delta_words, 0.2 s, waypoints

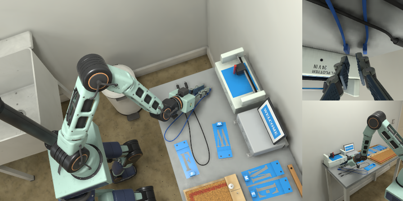R 6 1257 573, 60 58 56, -78 27 56, 18. Camera 1301, -17 91 39, 98 18 0

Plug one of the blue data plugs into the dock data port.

R right 1 down 9 away 1
